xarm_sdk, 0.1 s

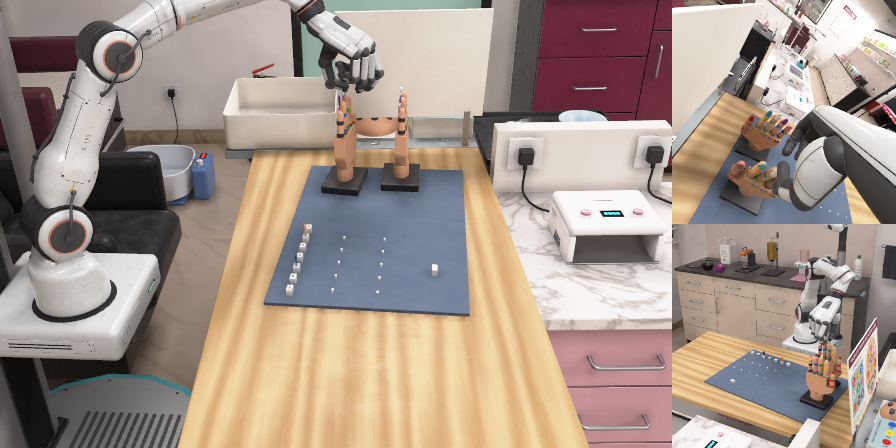R 621 380 235, 0 1 -100, 98 -18 -1, 2, tips 24 50 154, 25 85 157, 9 62 105, -14 57 93, -30 55 85. Base. Camera 724 -1218 823, -8 86 -50, 100 8 -2
arm.set_servo_cartesian([621.3, 380.4, 234.8, -179.7, -0.5, 79.8])
arm.set_gripper_position(11)
arm.move_thumb(24.0, 50.3, 153.6)
arm.move_index(25.2, 84.9, 156.9)
arm.move_middle(9.3, 61.6, 104.7)
arm.move_ring(-13.8, 56.9, 93.5)
arm.move_little(-30.4, 55.3, 84.8)
base.move(0.0, 0.0, 0.0)

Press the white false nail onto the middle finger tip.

arm.set_servo_cartesian([624.5, 379.6, 235.7, -179.7, -0.2, 79.6])
arm.set_gripper_position(53)
arm.move_thumb(24.1, 44.0, 158.8)
arm.move_index(24.9, 84.9, 156.8)
arm.move_middle(9.2, 62.5, 104.4)
arm.move_ring(-13.7, 56.4, 92.8)
arm.move_little(-30.1, 55.2, 84.9)
